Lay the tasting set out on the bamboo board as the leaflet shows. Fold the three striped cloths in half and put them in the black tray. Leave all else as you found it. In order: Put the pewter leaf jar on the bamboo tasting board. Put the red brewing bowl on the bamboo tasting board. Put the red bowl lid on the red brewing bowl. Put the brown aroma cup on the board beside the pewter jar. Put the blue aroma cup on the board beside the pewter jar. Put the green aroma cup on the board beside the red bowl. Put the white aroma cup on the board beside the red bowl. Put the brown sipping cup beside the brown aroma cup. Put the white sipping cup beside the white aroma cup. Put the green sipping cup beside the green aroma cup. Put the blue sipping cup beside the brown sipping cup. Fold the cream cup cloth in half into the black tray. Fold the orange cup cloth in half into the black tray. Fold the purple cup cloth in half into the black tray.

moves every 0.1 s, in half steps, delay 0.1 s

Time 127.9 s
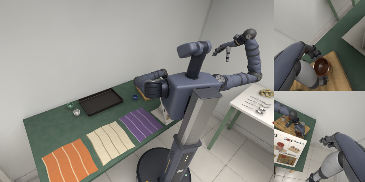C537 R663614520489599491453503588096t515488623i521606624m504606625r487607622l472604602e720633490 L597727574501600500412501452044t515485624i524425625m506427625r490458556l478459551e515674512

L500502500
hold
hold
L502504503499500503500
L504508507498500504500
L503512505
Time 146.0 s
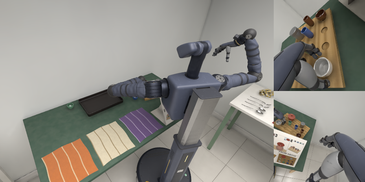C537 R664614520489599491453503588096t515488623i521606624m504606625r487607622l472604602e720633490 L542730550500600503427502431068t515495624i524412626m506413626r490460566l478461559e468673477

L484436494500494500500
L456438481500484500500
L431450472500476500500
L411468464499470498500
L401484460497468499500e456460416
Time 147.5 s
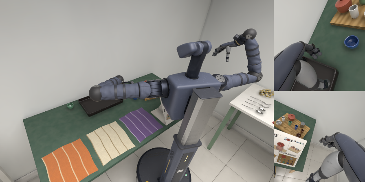C537 R664614520489599491453503588096t515488623i521606624m504606625r487607622l472604602e720633490 L478712525499600502496502400068t515495624i524412626m506412626r490460566l478461559e451643427

L397500468500466500500
L396500471499466498500
L396500471499466498500
L395502472500466500500
L395500476500464500500e503498486
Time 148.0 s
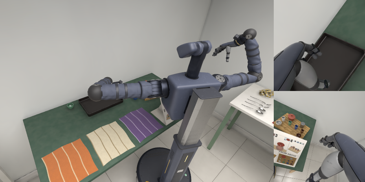C537 R663614520489599491453503588096t515488623i521606624m504606625r487607622l472604602e720633490 L449712516500600501528501404068t515495624i524412626m506412626r490460566l478461559e453634418

L395500476498464501500
L395500476498466501500
L395500476500466500500
L395500479500466500500
L393500477498466501500
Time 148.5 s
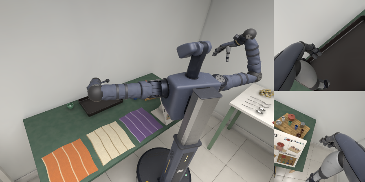C537 R663613520489599491453503588096t515488623i521606624m504606625r487607622l472604602e720633490 L420712509500600501558500419068t515495624i524412626m506412626r490460566l478461559e453634417

L395500476498464501500
L395502476501464502500
L393504477501466502500
L396512478498466501500
L399524479498466501500
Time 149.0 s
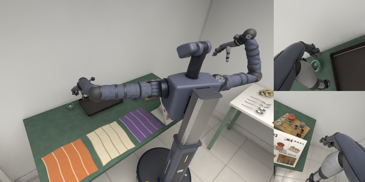C537 R664613520489599491453503588096t515488623i521606624m504606625r487607622l472604602e720633490 L391713503500600501582500442068t515495624i524412626m506412626r490460566l478461559e451640424

L411544482499472503500
L433568487499480503500
L461576492499486503500
L484570498
L498556501
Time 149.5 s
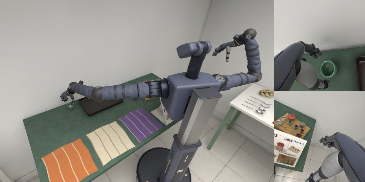C537 R663613520489599491453503588096t515488623i521606624m504606625r487607622l472604602e720633490 L370727498501600500593500463068t515495624i524412626m506412626r490460566l478461559e451654440

L502540499
L500522500500500500500
L500510500
hold
L500500500
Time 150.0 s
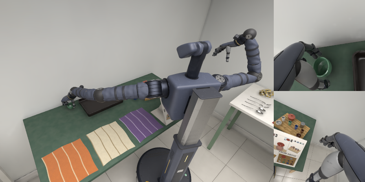C537 R663614520489599491453503588096t515488623i521606624m504606625r487607622l472604602e720633490 L370736498500600500593500464068t515495624i524412626m506412626r490460566l478461559e452659444

hold
Lt500494500i500504500m500505500
hold
Lt500495500i500504500m500505500
Lt500495500i500505500m500505500
Lm500505500
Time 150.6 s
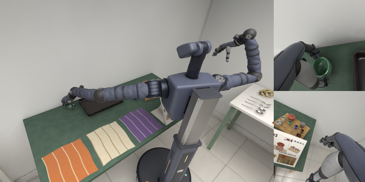C537 R663614520489599491453503588096t515488623i521606624m504606625r487607622l472604602e720633490 L370736498500600500593500464057t515489624i524416626m506418626r490460566l478461559e452659444

Lt500496500i500505500m500505500
Lt500496500i500505500m500505500
Lt500496500i500505500m500505500
Lt500501500i500506500m500506500
Li500503500m500500499
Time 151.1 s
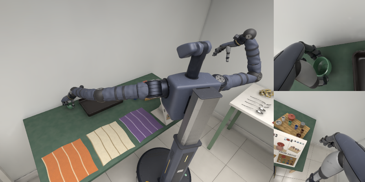C537 R663614520489599491453503588096t515488623i521606624m504606625r487607622l472604602e720633490 L370736498500600500593500464046t515485624i524424626m506425626r490460566l478461559e452659444

Lt500495500m500501499
Lt501488499i499502499m500502499r500499498l501500498
Lt501485498i499504499m500506499r500500497
Lt501488498r500500497l501500497
Lt501488498i499507499m500508498r500500497
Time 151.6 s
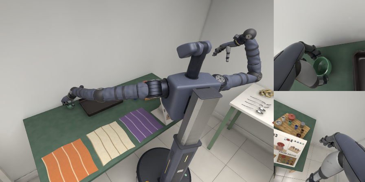C537 R663614520489599491453503588096t515488623i521606624m504606625r487607622l472604602e720633490 L370736498500600500593500464043t515483624i524424625m506426625r490460564l479461557e452659444

Lr500500497l500500498
Lm500507498r500500497l500500498
hold
Lt500488498r500499497l500499498
L500492500e497488499
L500478500r500499498l500499498
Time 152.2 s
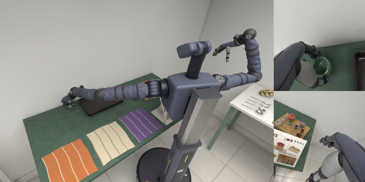C537 R663613520489599491453503588096t515488623i521606624m504606625r487607622l472604602e720633490 L370736498500600500593500464043t515484624i524425625m506426625r490459559l479460553e452659444

L500458500
L502442499r499499499l500499498
L511430502500504500500
L527420508500508500500
L551424512500512500500i500506499r500499499
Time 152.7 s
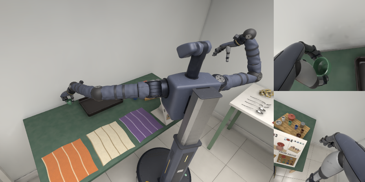C537 R663614520489599491453503588096t515488623i521606624m504606625r487607622l472604602e720633490 L372722499500600500592500462043t515484624i524425625m506426625r490458557l478459551e451651438

L576442517500518500500
L594462521500524500500
L602478526501526497500
L604490526501526497500
L604498526499526498500
